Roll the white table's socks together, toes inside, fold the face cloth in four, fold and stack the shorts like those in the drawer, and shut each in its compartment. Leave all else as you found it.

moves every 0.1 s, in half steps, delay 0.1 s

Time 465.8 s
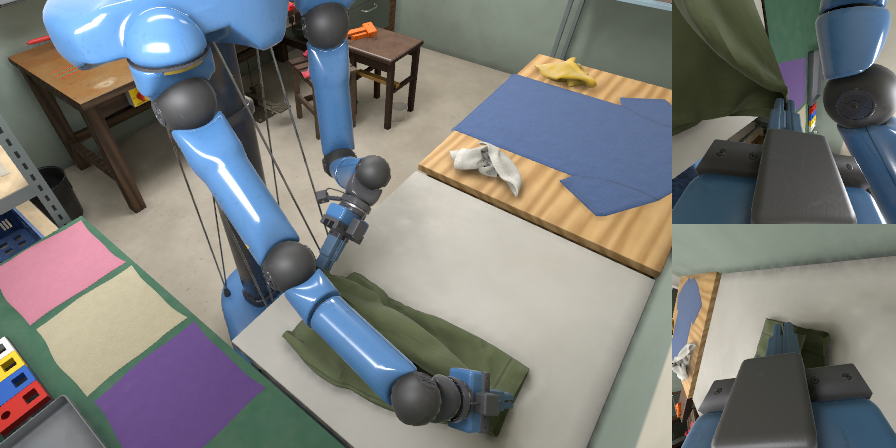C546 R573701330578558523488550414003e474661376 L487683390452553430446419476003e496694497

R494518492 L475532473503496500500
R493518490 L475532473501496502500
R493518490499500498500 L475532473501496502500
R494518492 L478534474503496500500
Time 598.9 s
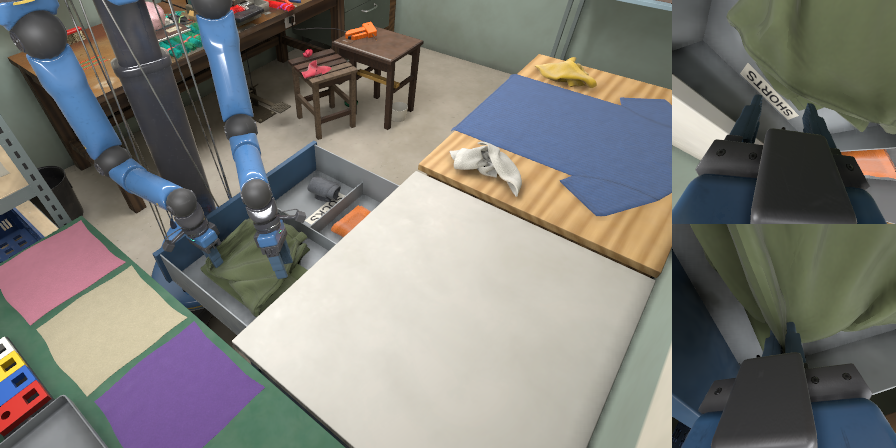C546 R405750451519598492575480437009e329695503 L458737433523592469512529595060e422687529

R500498500504500498500 L472498469508526491500
R500498500504500498500 L472504472510524492500
R500498500504500498500 L475508476510524492500
R500500500504500498500 L475512476510524492500
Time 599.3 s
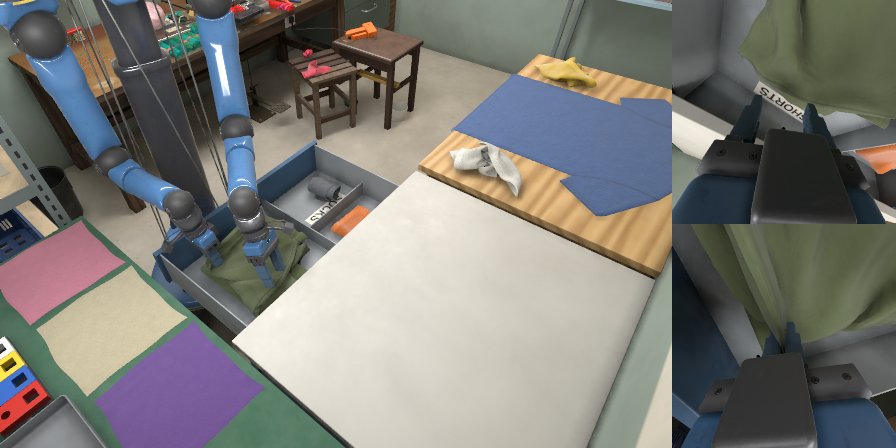C546 R405750451522597494575480437009e329695503 L451737426524593471531521593060e420684522

R500500500504500498500 L475514476510522492500
R498498499504500498500 L474512478510522492500
R498498499504500498500 L474512478510524492500
R497498501504500498500 L473512475511524493500
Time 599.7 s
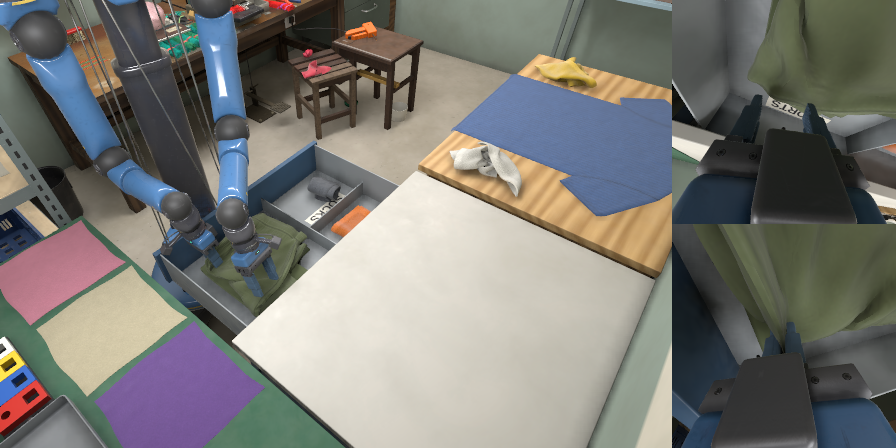C546 R405750450524597497575480436009e329695503 L446741421526593474549511587060e419680516

R498498499504500498500 L475512476512524491500
R498498499504500498500 L475512476511524490500
R500498500504500498500 L474512480510520492500
L485506486505512496500
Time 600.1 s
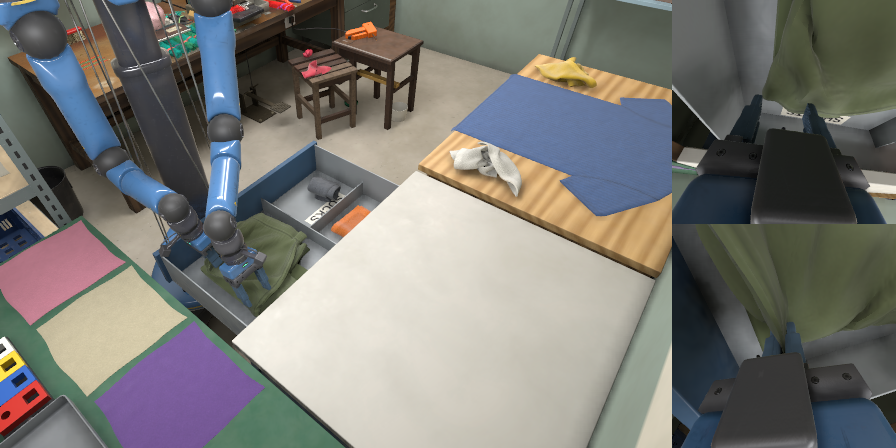C546 R405749450526597499574480436009e329695503 L440744416528593477564500577060e417674508

hold
hold
hold
hold
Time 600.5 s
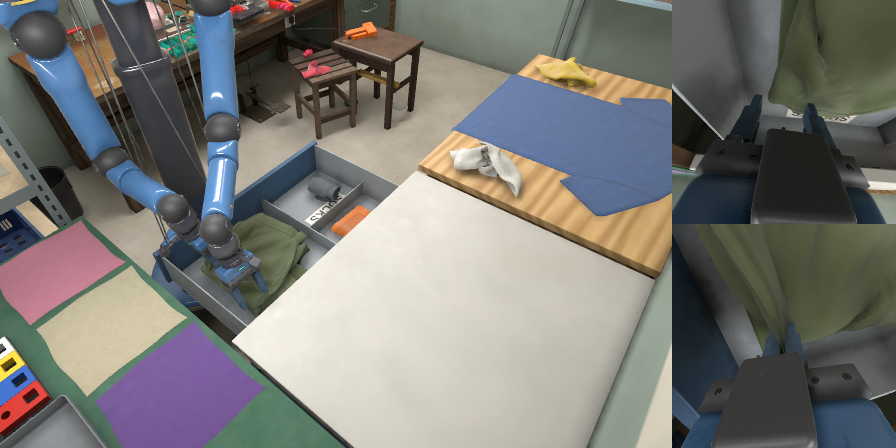C546 R405749450526596500574480436009e329695503 L439744415528593477567498574060e416672506

hold
hold
L502500501
hold
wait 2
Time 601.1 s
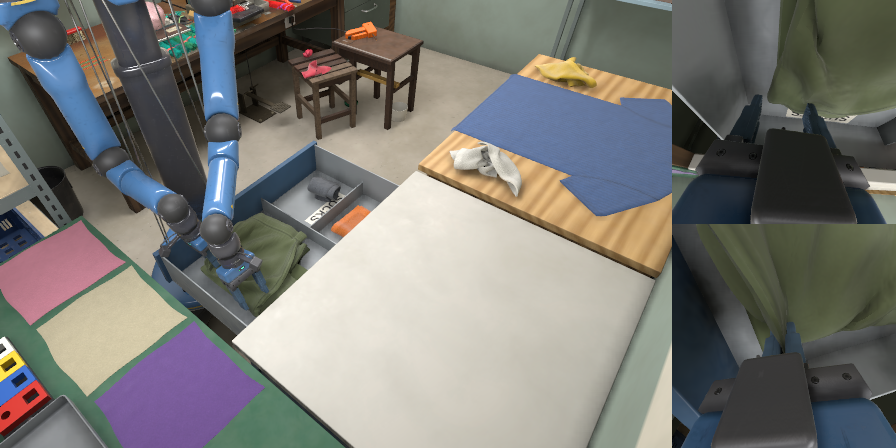C546 R405749450526596500574480436009e329695503 L439744415528593477567498574060e416672506

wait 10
L500498500500500500486
L496500500500502500500
L491502499501504498500
L488502500501504498500
L488500500501504498500
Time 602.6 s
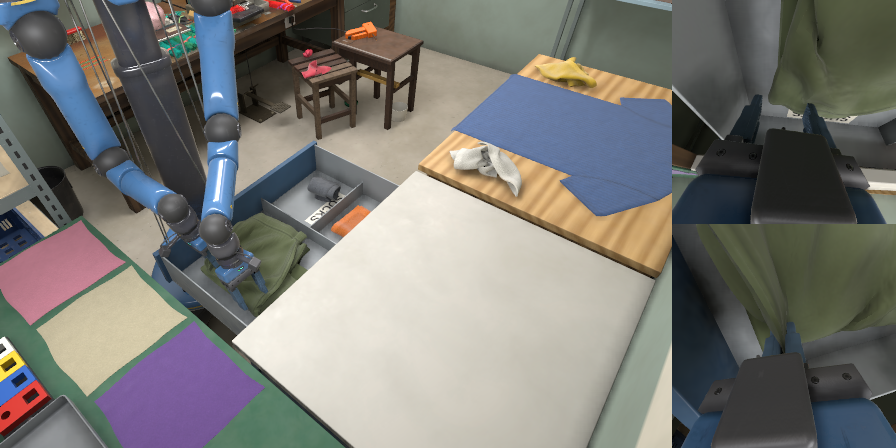C546 R405749450526596500574480436009e329695503 L438744415528593477568498573056e415672506

L488502500
L488502500502504501500
L491502499503504499500
L493506500501502498500
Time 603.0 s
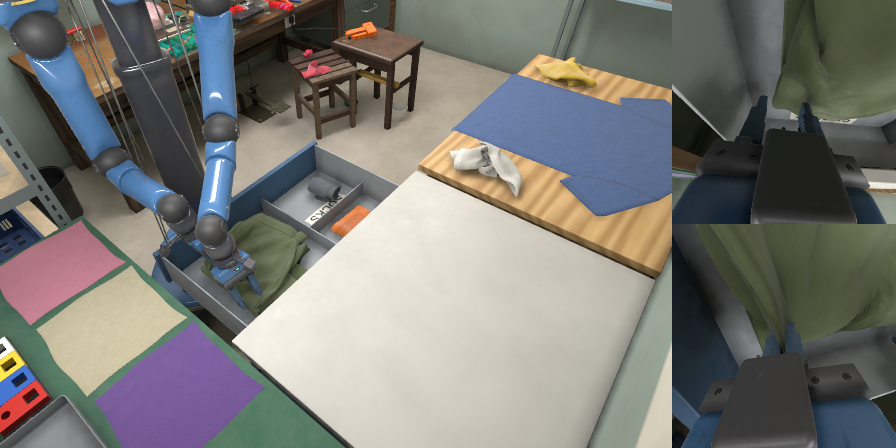C546 R405749450526596500574480436009e329695503 L436745415528593477570497572046e414672506

L495508501
L499510502
L499510502
L499510502
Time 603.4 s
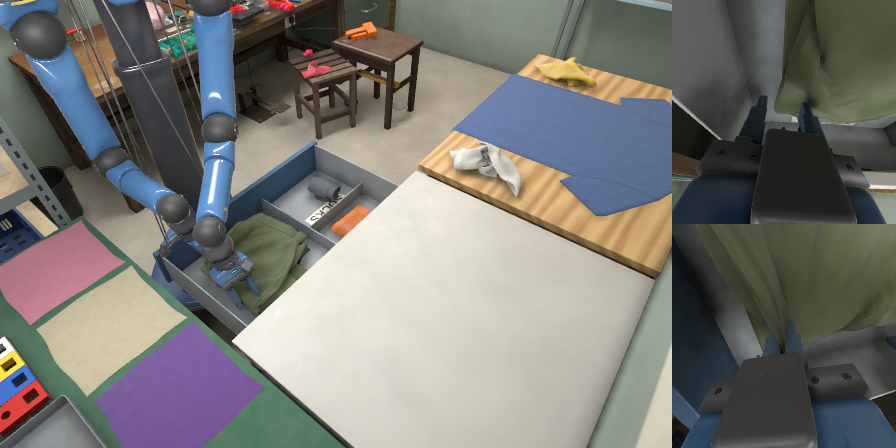C546 R405749450526596500574480436009e329695503 L434747415528593478570496571046e414672505

L499510502
L499510502
L497510501
L497508501
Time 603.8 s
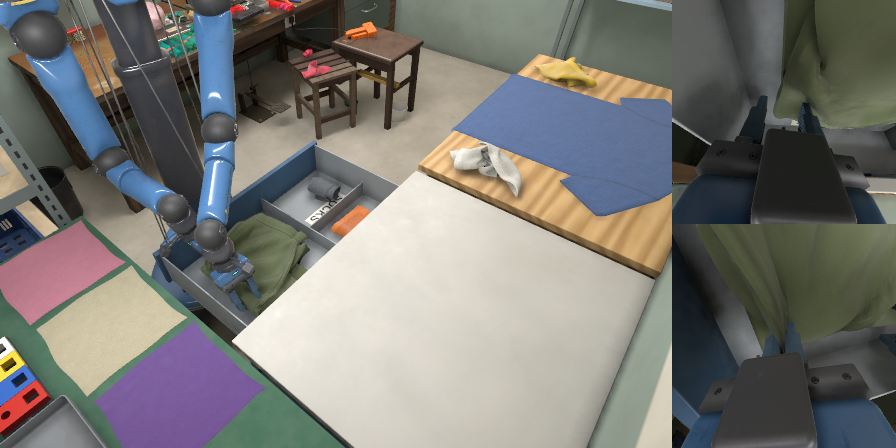C546 R405749450526596500574480436009e329695503 L434749415528593478570496571046e414671505

hold
L499500502
hold
hold
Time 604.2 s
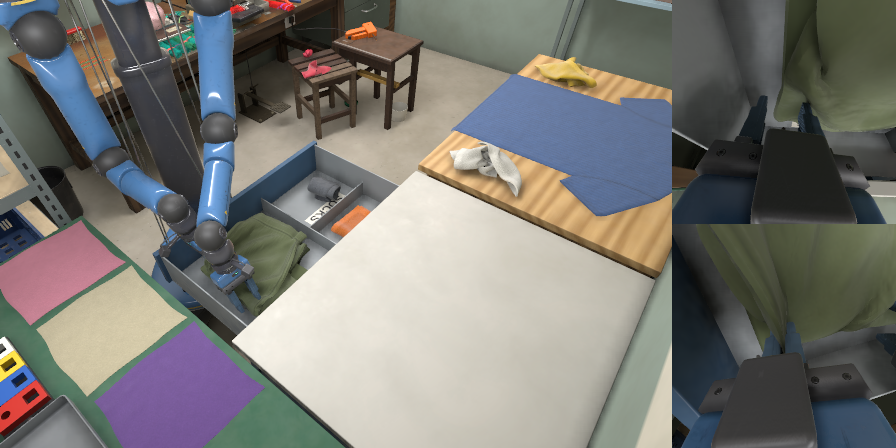C546 R405749450526596500574480436009e329695503 L434750415528593478570496571046e414671505

hold
L500500500
L500502500
L500502500
L500502500
L500502500
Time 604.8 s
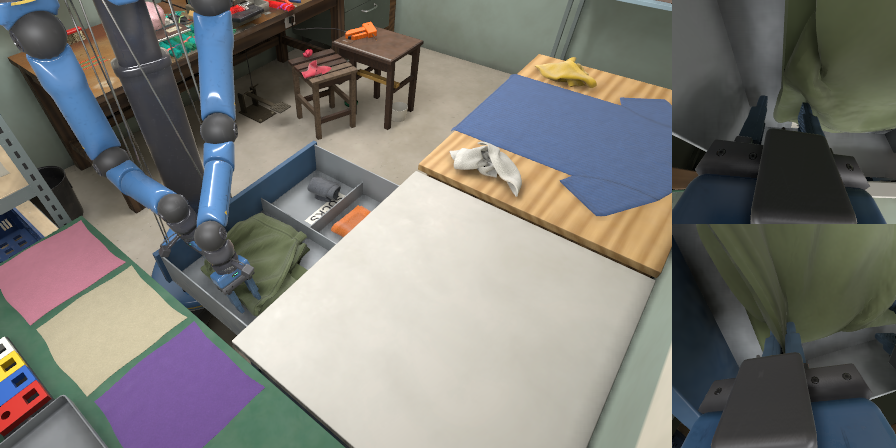C546 R405749450526596500574480436009e329695503 L434751415528593478570496571046e414671504

L500502500
L500502500
L500502500
hold
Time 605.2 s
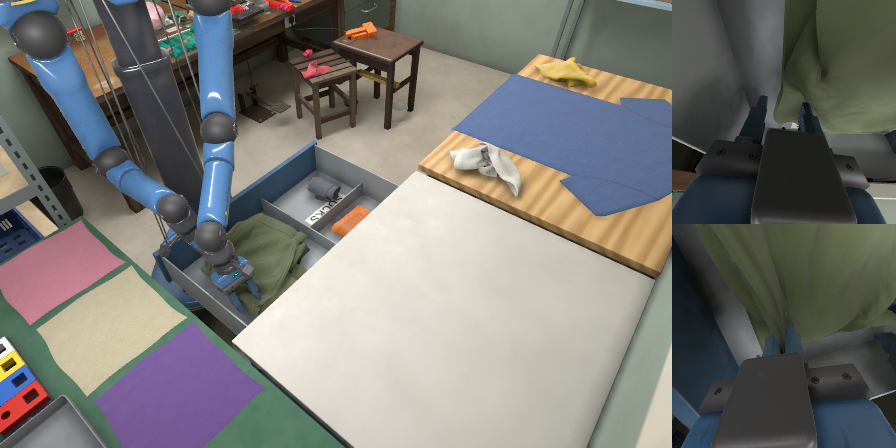C546 R405749450526596500574480436009e329695503 L434751415528593478570496571046e414671504

hold
L499502502
hold
L500504500
hold
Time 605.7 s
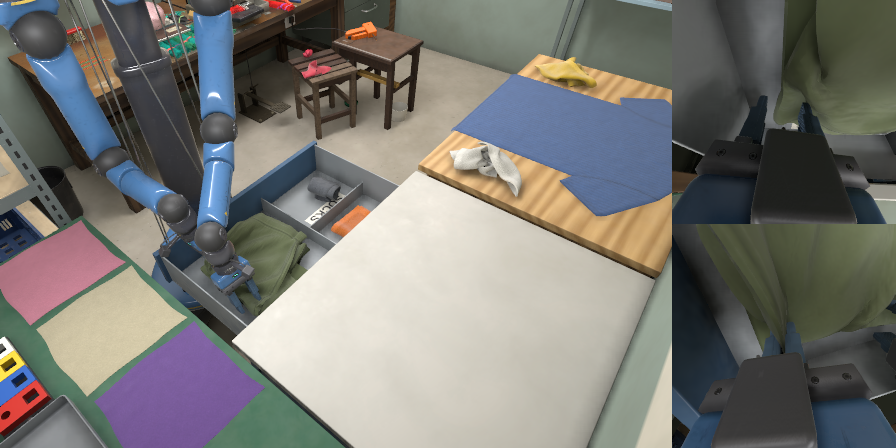C546 R405749450526596500574480436009e329695503 L434752415528593478570496571046e414671504

hold
L500504500
L500506500
hold
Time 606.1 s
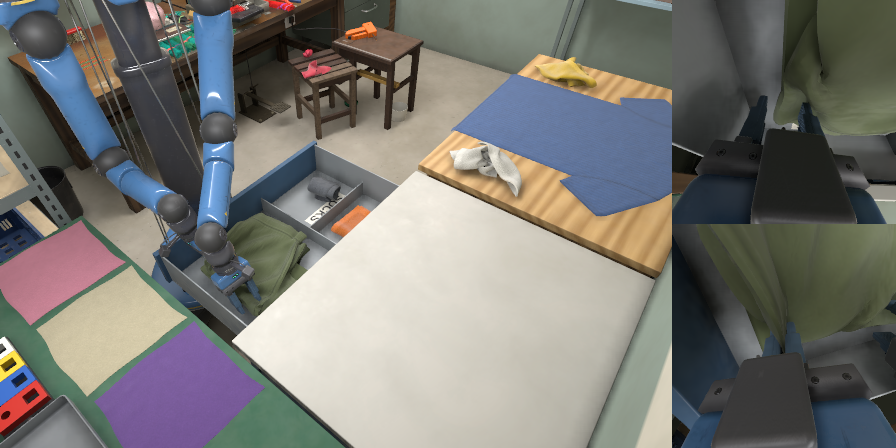C546 R405749450526596500574480436009e329695503 L434752415528593478570496571046e414670503

hold
hold
L500506500
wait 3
L500506500499500502500
L499506502499500502460
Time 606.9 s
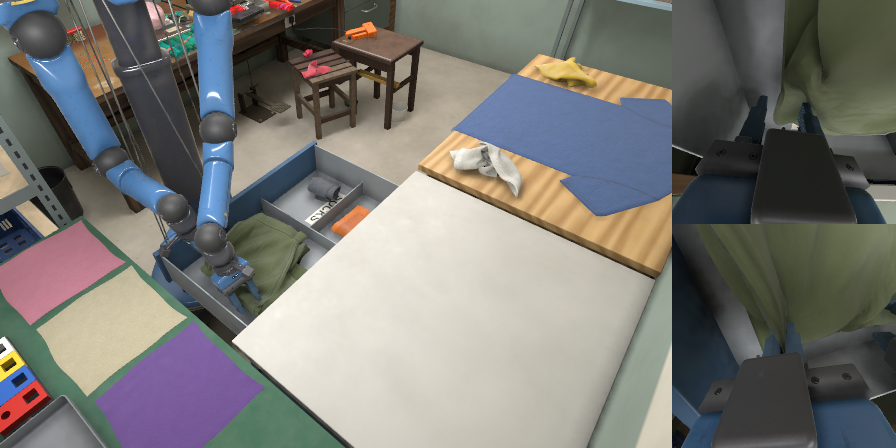C546 R405749451526596500574480436009e329695503 L434752415529593478570495571046e414670503

L502506504499500502460
L504506505499500502460
L508506507499500502460
L507506509499500502471
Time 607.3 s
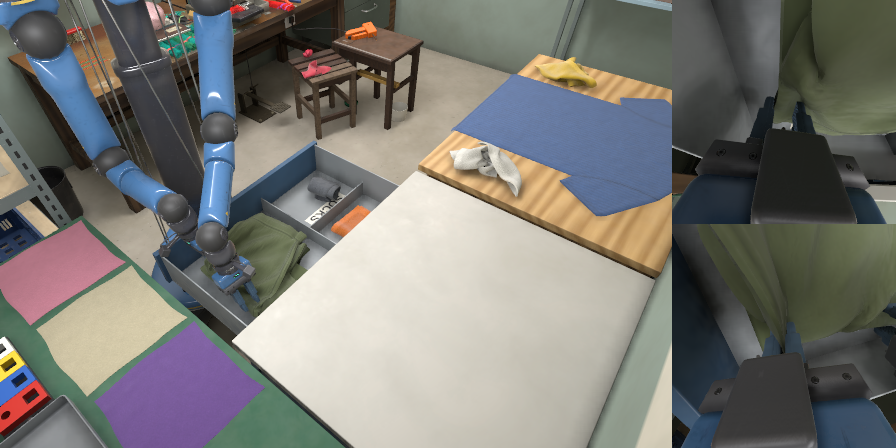C546 R405749451526596500574480436009e329695503 L435752416528593478570496571022e414671504

L507504509
L508506510
L508506510
hold
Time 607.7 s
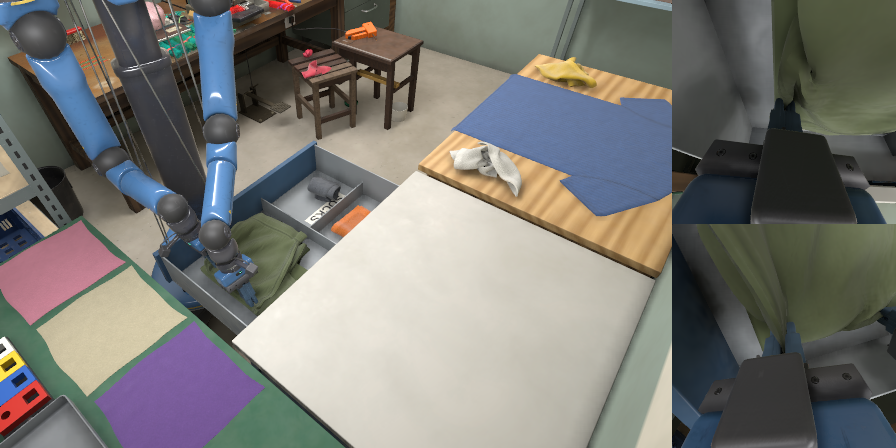C546 R405749450526596500574480436009e329695503 L436752417528593477570497571003e414673507

R500500500502500501500
L502508504
hold
hold
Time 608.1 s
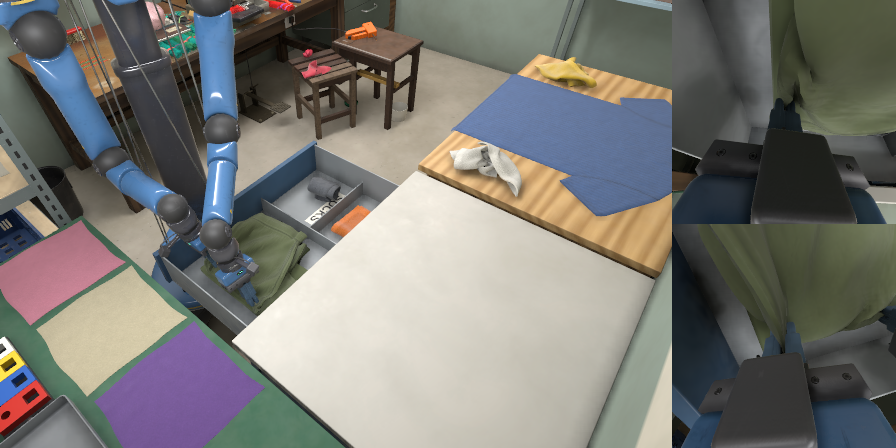C546 R405749450526597500574480436009e329695502 L436752417527593477570497571003e415674507

L502506504503500499540
L502504504503500499540
L502502504501500498540
L502498504501500498540
L502492504500500500540
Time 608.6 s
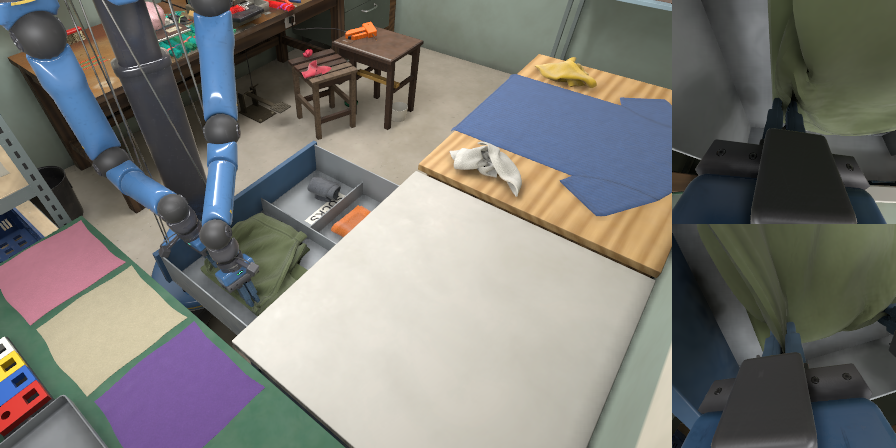C546 R405749450526597500574480436009e329695502 L436752418528593477570496571023e415674507

L502486501500500500531
L502482501
L501480503
L499482502
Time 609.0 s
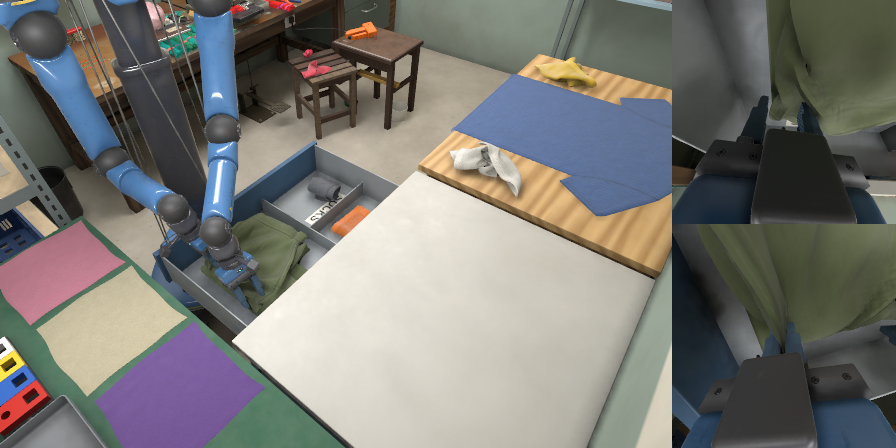C546 R405749450526597500574480436009e329695502 L437749418528593477570496571045e415675509

L500482500
hold
hold
hold
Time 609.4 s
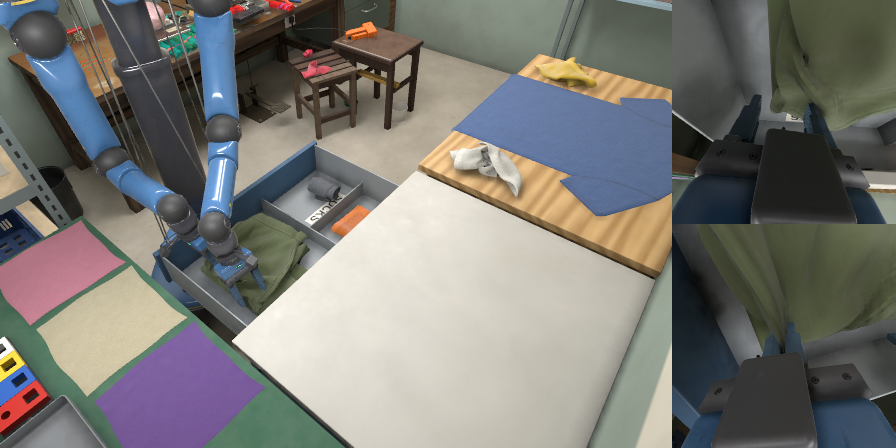C546 R405749450526597500574480436009e329695502 L437746418528593477570496571061e415676510

L500498500
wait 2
L500498500
R500498500e499508502 Le499510502
Re500518500 Le501522503
Re500526500 Le500530504
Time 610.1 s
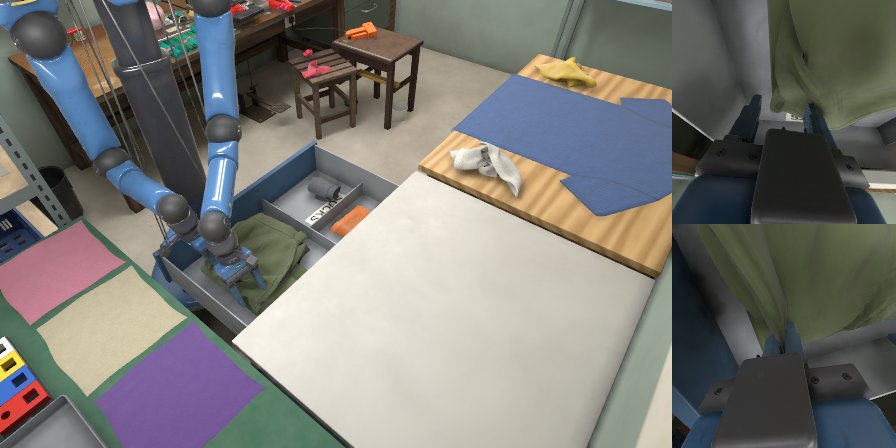C546 R405749450526597500574480436009e329695502 L437746418528593477570496571061e415676510

Re501532498 L500498500e500536504
Re502536497 Le500540504
Re504538498 Le501540503
Re505538496 Le499538502
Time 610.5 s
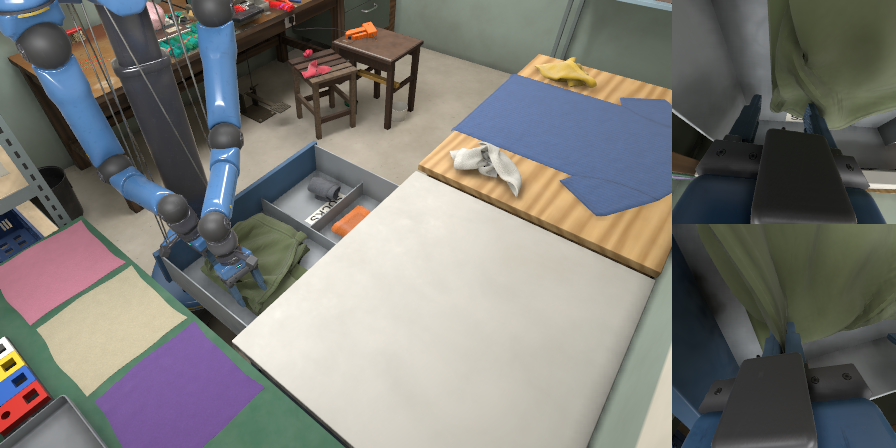C546 R405749450526597500574480436009e329702502 L437746418528593477570496571061e415684511

Re505536496 Le500538500
Re505532496 L500500500e500534500
R500500500e505528496 Le501528498
Re505522496 Le501522498
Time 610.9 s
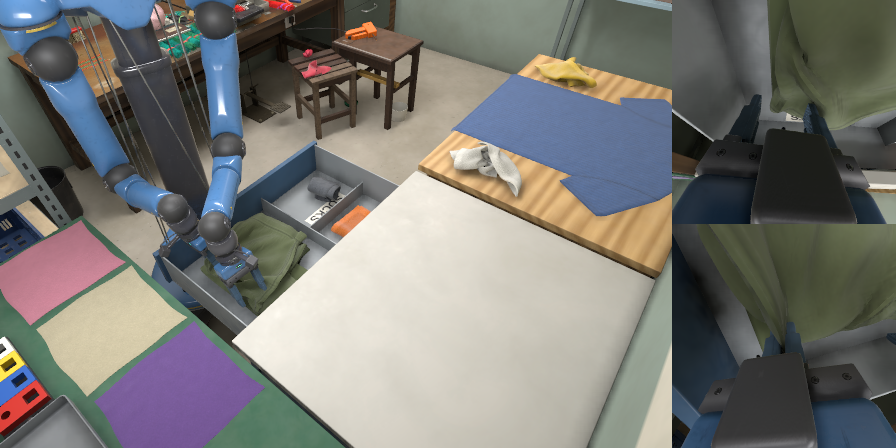C546 R405749450526597500574480436009e330710501 L437746418528593477570496571061e415693511

L500500500
Re499508497 Le500508500
hold
hold
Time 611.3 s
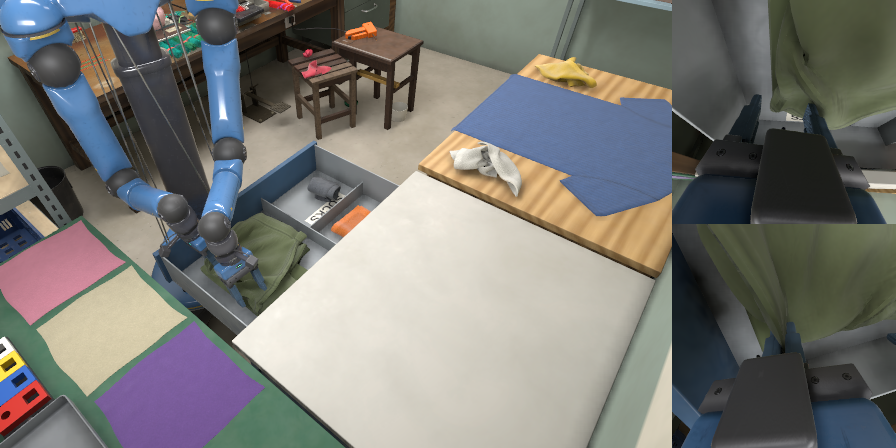C546 R405749450526597500574480436009e331713501 L437746418528593477570496571061e415696511

hold
hold
L500500500502500501494
L497504501510500503500
L496508502517498503500
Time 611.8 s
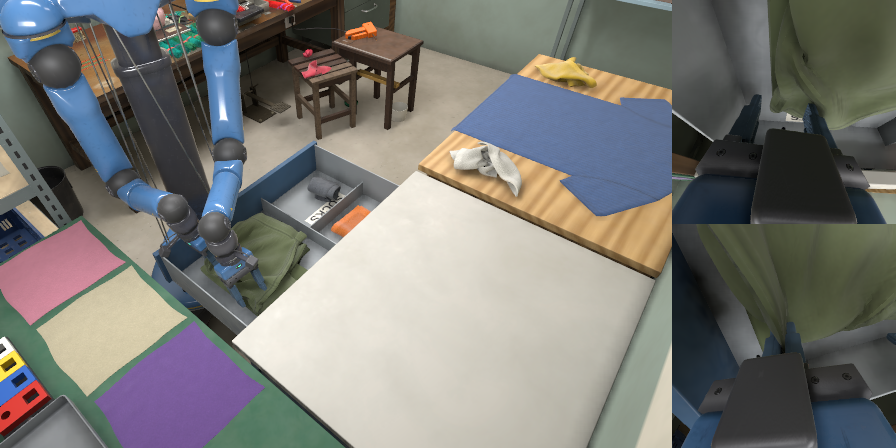C546 R405749450526597500574480436009e331714501 L437746418528594478570496571061e415696511

L497508501520496505500
L497508501520496505500
L497508501517498503500
L496510502516500500500
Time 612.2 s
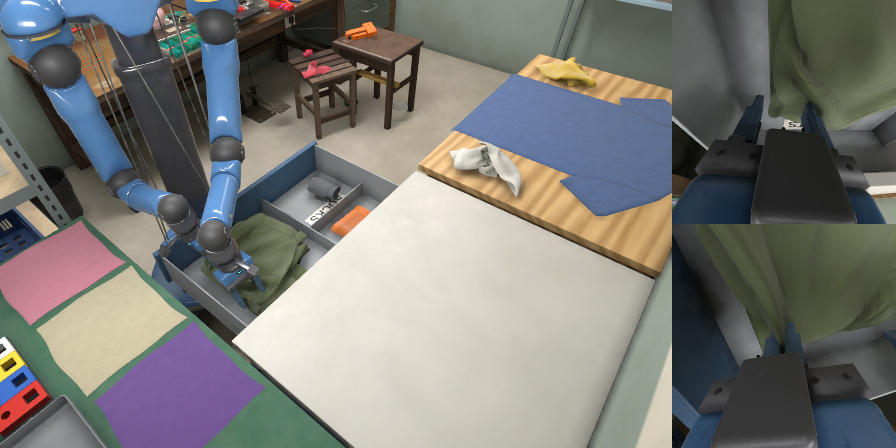C546 R405749450526597500574480436009e331714501 L436748418525596492569488571055e415689503

L496510502514500499500
L499510502512498500500
L499510502507498500500
L499510502
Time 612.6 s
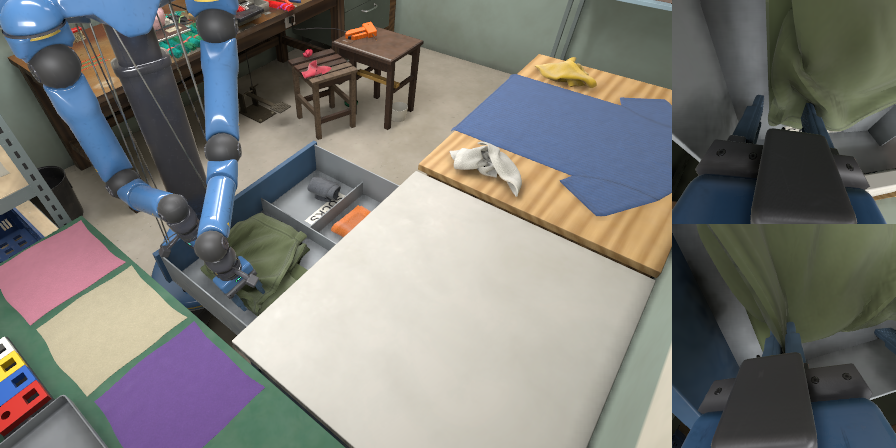C546 R405749450526597500574480436009e331714501 L436750419525597503569480570055e415681496

L499510502
L500510500
L500510500
hold
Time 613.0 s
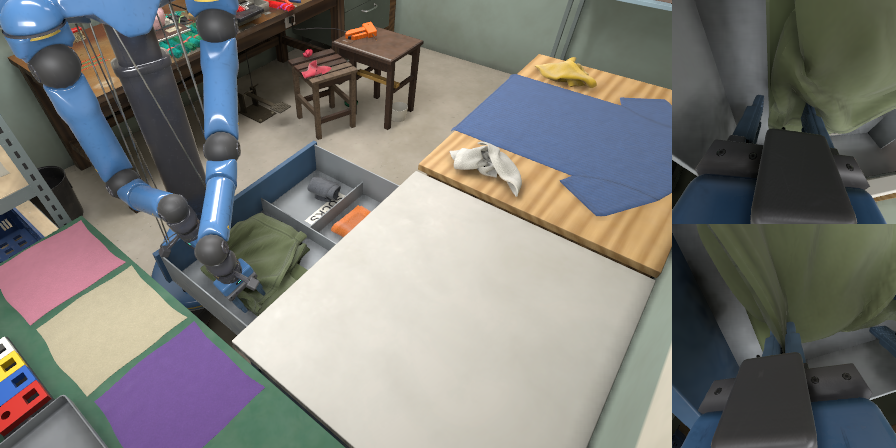C546 R405749450526597500574480436009e331714501 L436752419525597504568479570055e415680495

hold
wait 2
L500502500
L500504500
hold
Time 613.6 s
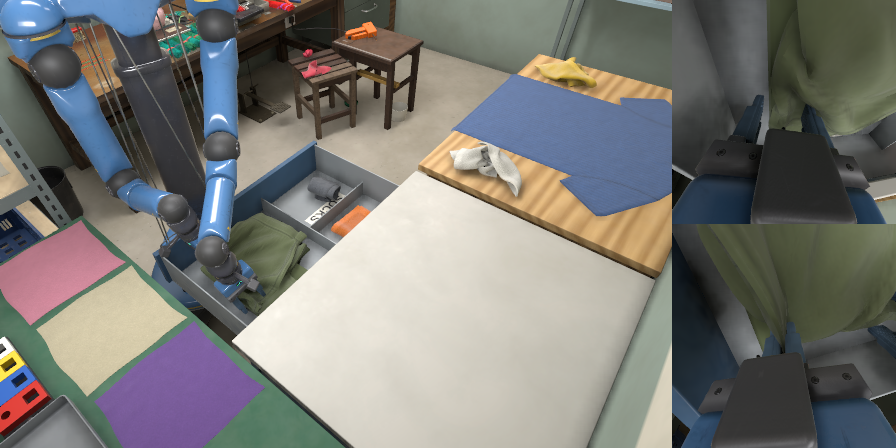C546 R405749450526597500574480436009e331714501 L436753419525597504568479570055e415679494

hold
L500502500
hold
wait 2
L499502502499500502460
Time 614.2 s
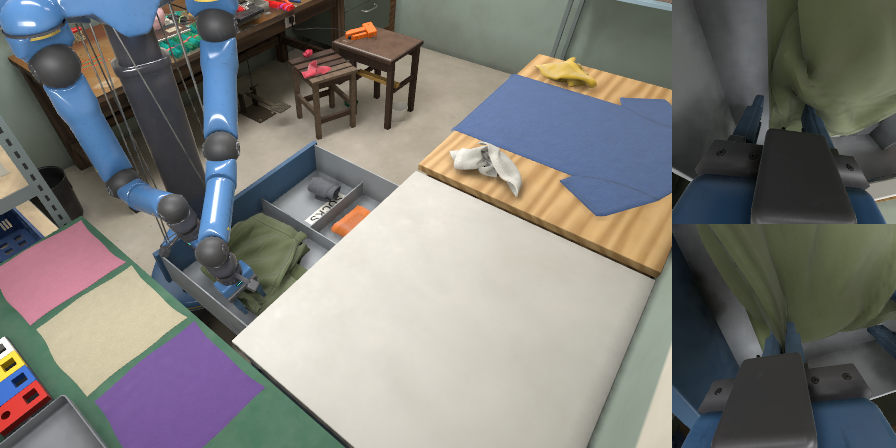C546 R405749450526597500574480436009e331714501 L436754419525597504568479570055e415679494

L501502503499500502460
L502502504500500500460
L502502504500500500460
L506504506502500501490
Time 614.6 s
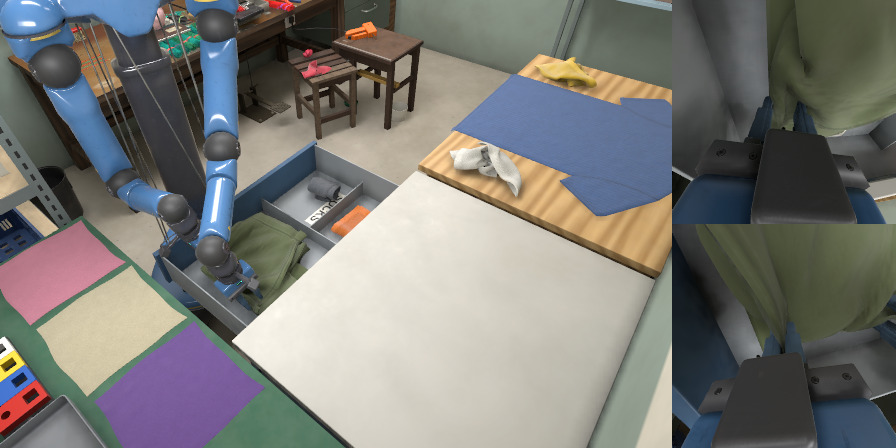C546 R405749450526597500574480436009e331714501 L436753419525597504568479570025e416680495

L506506506499500502491
L507506509499500502492
L506508510502500501495
L506508510
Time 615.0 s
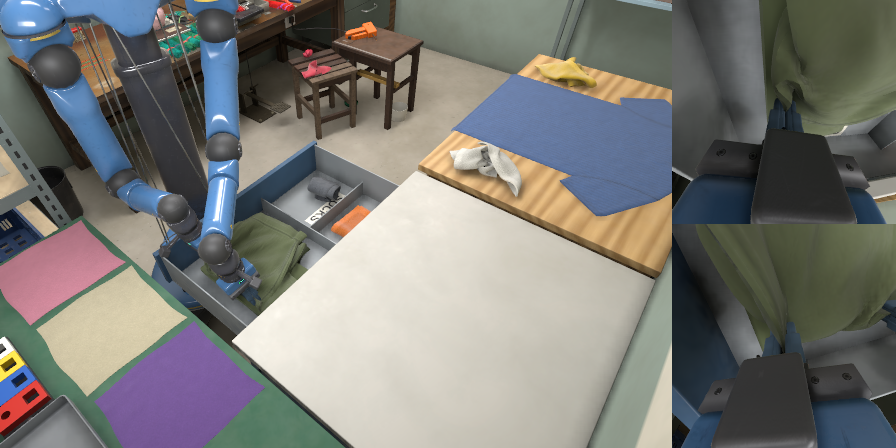C546 R405749450526597500574480436009e331714501 L437753420525597503569480570005e416682496

R498500499
L502506508
hold
hold
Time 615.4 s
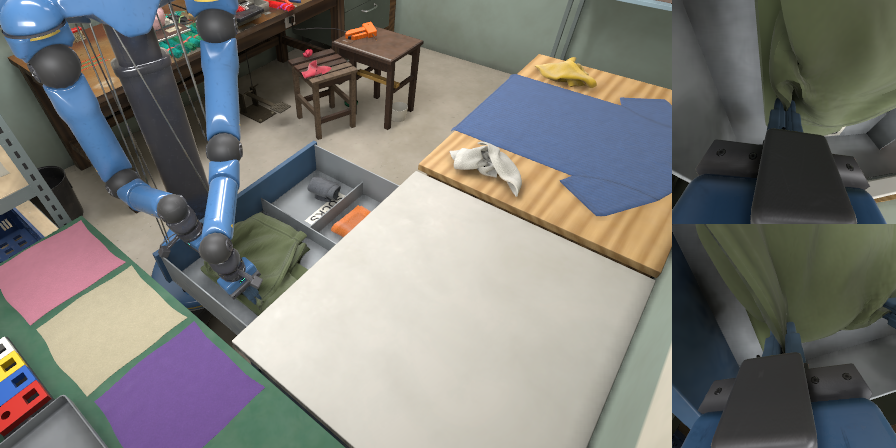C546 R405749450526597500574480436009e331714501 L437753420525597504569480570004e416682497

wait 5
L501494503497500501500
L502482501493500500500
L502474497490498501500
L501472494490498501500
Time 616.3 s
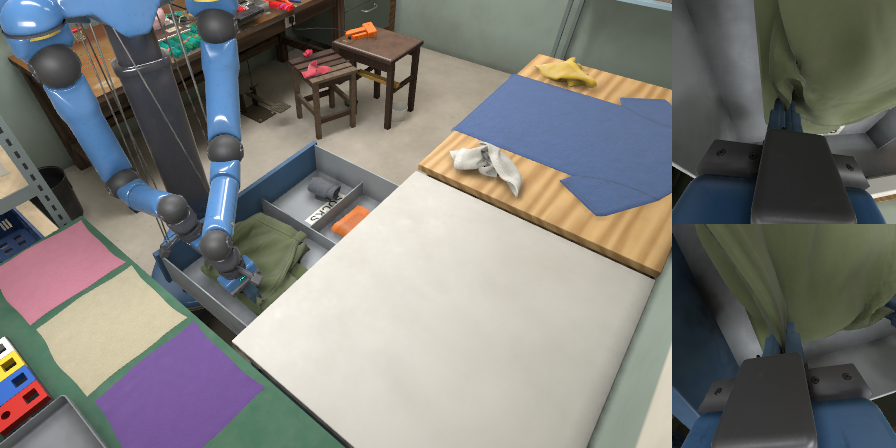C546 R405749450526597500574480436009e331714501 L438751421525597501569482570004e416685499

L500472496492500502500
L500470496492500502500
L501470494490498501500
L500474496490498501500
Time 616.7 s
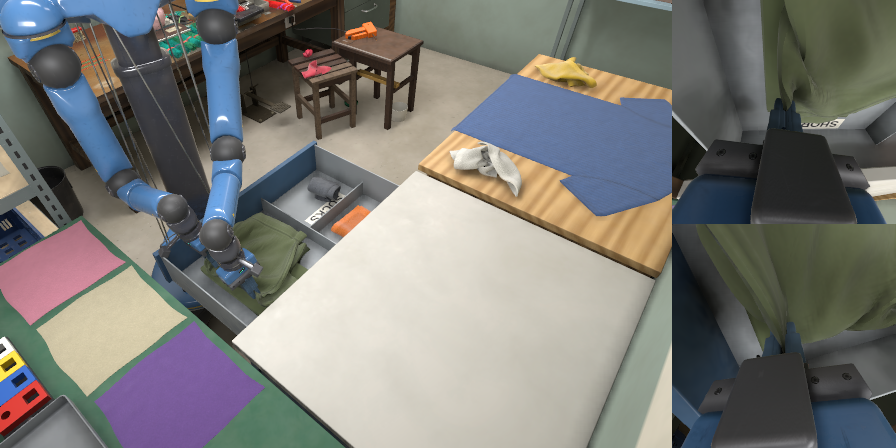C546 R405749450526597500574480436009e331714501 L438744420523597495568488572004e417689502

L502484497
L501494498
hold
hold
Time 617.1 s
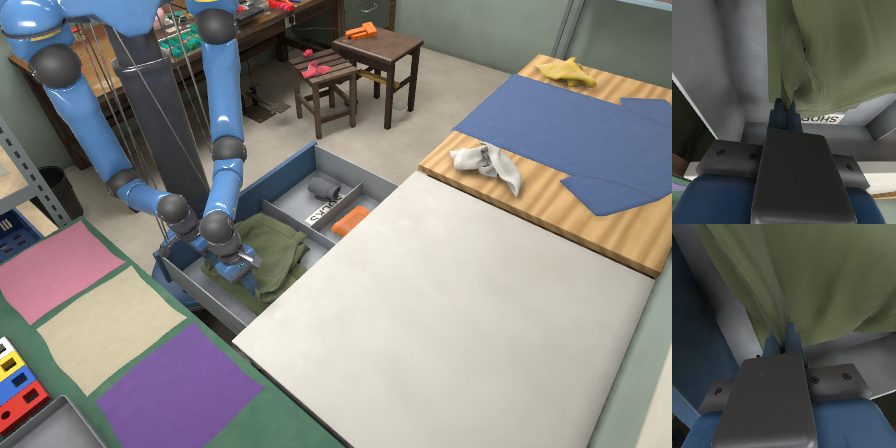C546 R405749450526597500574480436009e331714501 L438741419523597491568491573004e417690504

hold
hold
L495510497499500502500
L492520493498500503500
L491522492
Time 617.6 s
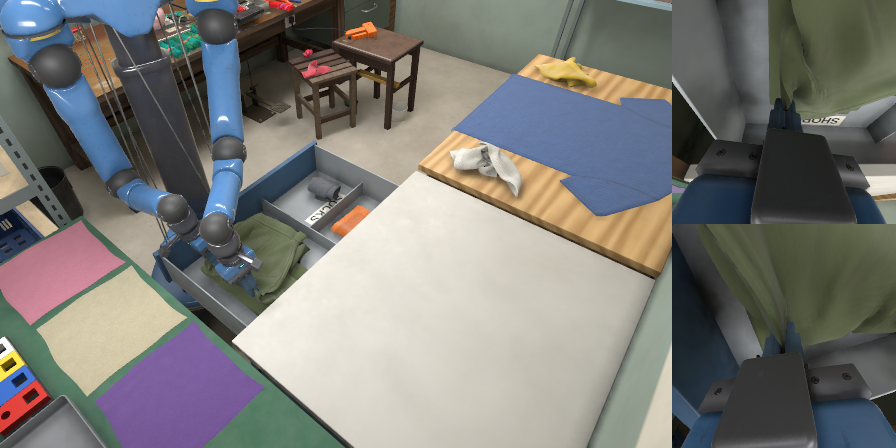C546 R405749450526597500574480436009e331714501 L437743419522597491568492573004e417690504

L491522492496500502500
L491522492495502504500
L492522493
L496512495499500502500
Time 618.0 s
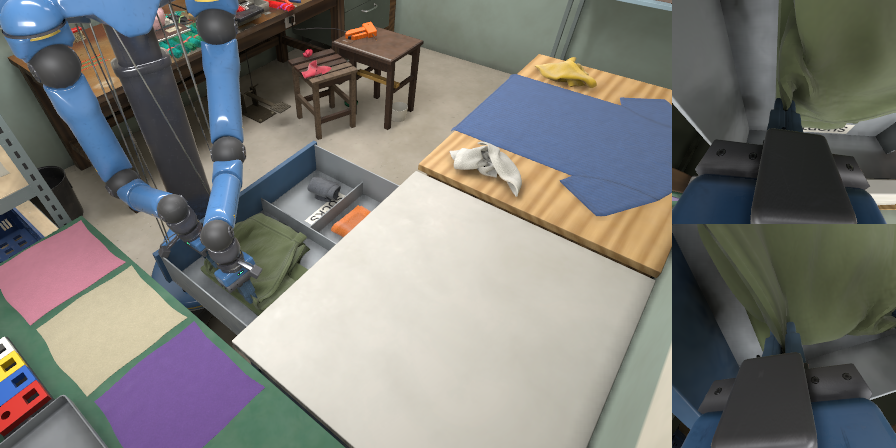C546 R405749450526597500574480436009e331714501 L436748417520597488569495573004e416690503

hold
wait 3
L500500500500500500540
hold
L498498499
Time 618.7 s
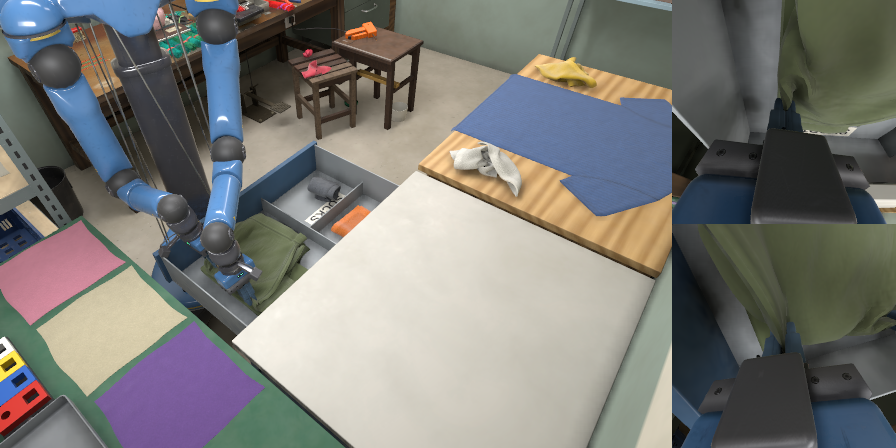C546 R405749450526597500574480436009e331714501 L435749417520597488568495573004e416689503

L498494499499498502500
L502480501
L504466500496500502500
L505460499
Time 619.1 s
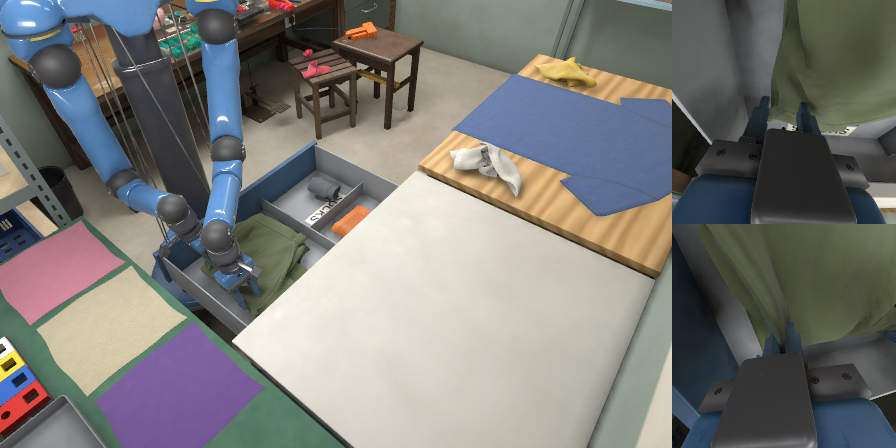C546 R405749450526597500574480436009e331714501 L435747416519597488568496573044e416689503

L510462503496500502500
L537472517496498502500
L564482533496496502500
L576486540495496501500
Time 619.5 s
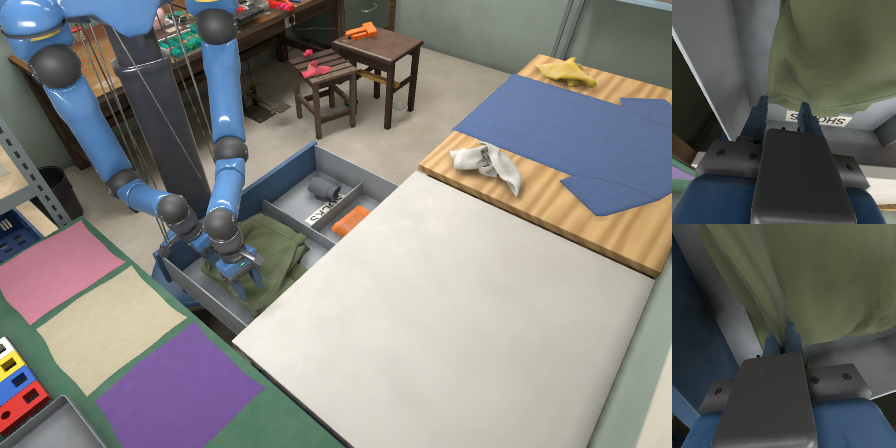C546 R405749450526597500574480436009e331714501 L439739418517597485568499574044e419691505

L576492540495496501500
L562508536496498502500
L546524532
L540534530498500499500
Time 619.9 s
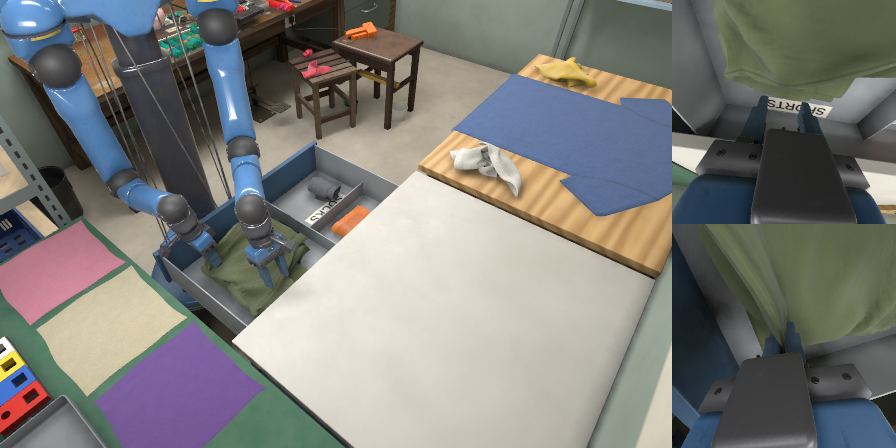C546 R405749450526597500574480436009e331714501 L455738426516597482566504575044e425696513

L538530527497498501500
L522518518
L506506506500500500500
hold
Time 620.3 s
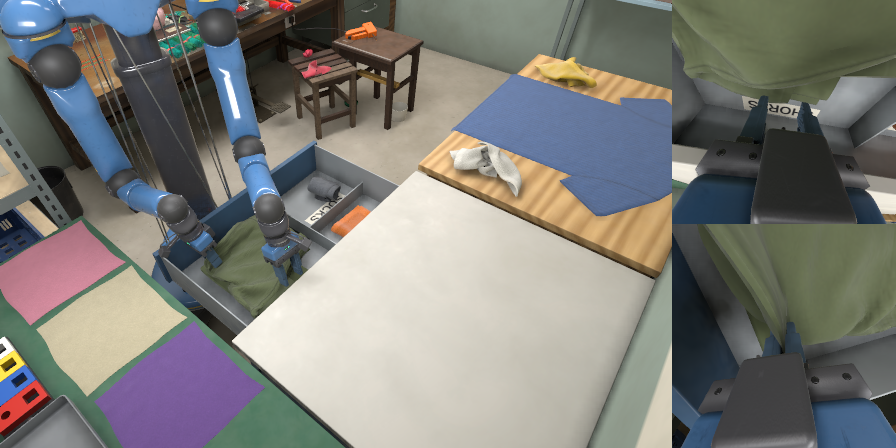C546 R405749450526597500574480436009e331714501 L462744432515597480565505576044e427699518

hold
hold
L497502501502502501500
L495506501503504499500
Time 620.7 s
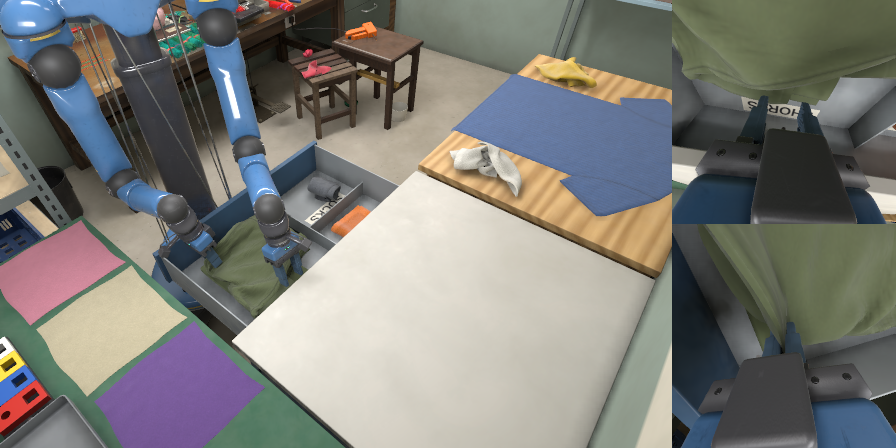C546 R405749450526597500574480436009e331714501 L462744432516597481565505575044e427699518

L493508500503506499500
L493510500503506499500
L493510500503504499500
L494510503504504500500
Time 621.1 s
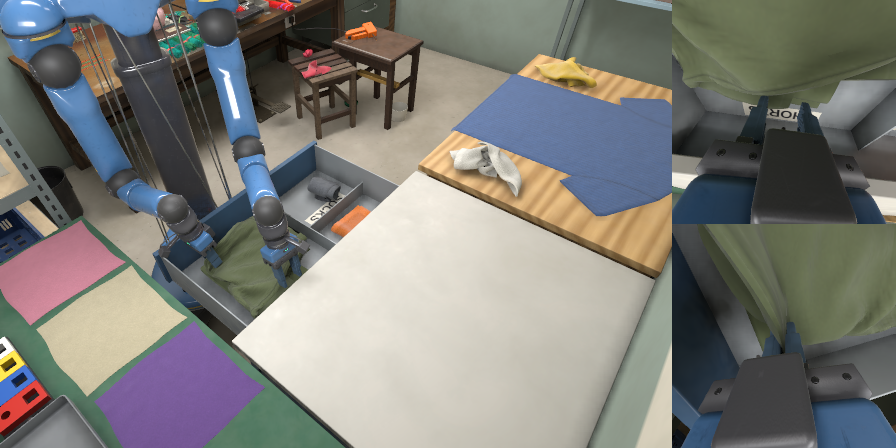C546 R405749450526597500574480436009e331714501 L461746432515597482568503573044e427699518

L494508503503506502500
L495508501502504501500
L497510501
L497510501
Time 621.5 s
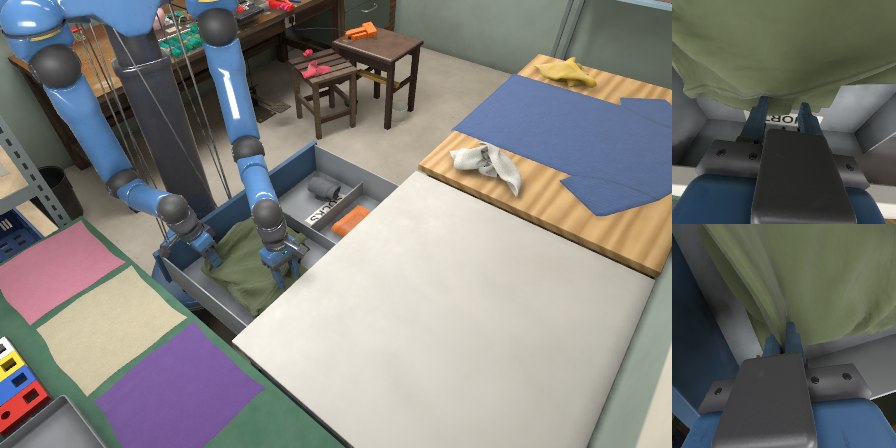C546 R405749450526597500574480436009e331714501 L460748432514598484571501571044e427699517

L499510502
L500512500
L500512500
L500510500
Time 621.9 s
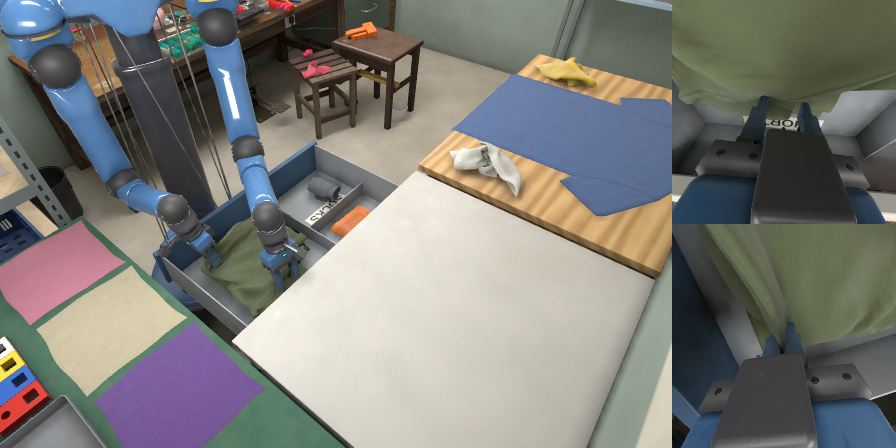C546 R405749450526597500574480436009e331714501 L460751432514598484571501571044e427699518

L499510502
L499510502
hold
L500500500
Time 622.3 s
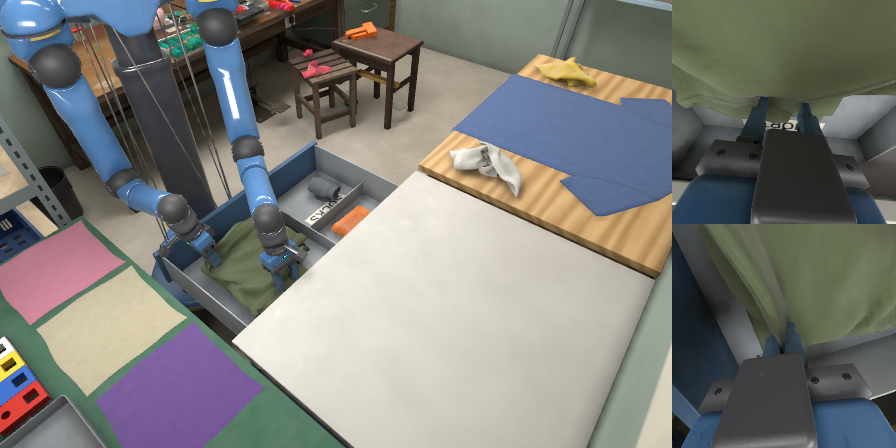C546 R405749450526597500574480436009e331714501 L459752432514598484571502571044e426699518

hold
hold
R500498500
hold
